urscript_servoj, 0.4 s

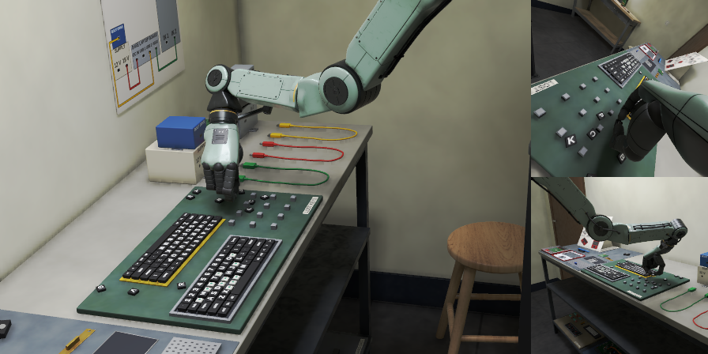R joints 15 30 60 32 -107 -116, 585 -39 42, 0 -1 -100, -26 96 -1, 2, tips 23 40 129, 24 69 131, 8 52 77, -13 50 70. Torso joints 782. Camera -204 1417 782, 40 -83 -39, -91 -41 -7
servoj([0.2648, 0.5211, 1.0417, 0.5656, -1.8718, -2.0161])
rq_move(251)
set_thumb([0.023, 0.040, 0.129])
set_index([0.024, 0.069, 0.131])
set_middle([0.008, 0.052, 0.077])
set_ring([-0.013, 0.050, 0.070])
set_torso([0.782])

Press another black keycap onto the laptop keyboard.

servoj([0.2013, 0.2854, 1.4308, 0.6553, -1.7451, -1.5591])
rq_move(255)
set_thumb([0.023, 0.046, 0.126])
set_index([0.025, 0.064, 0.128])
set_middle([0.008, 0.055, 0.076])
set_ring([-0.013, 0.050, 0.068])
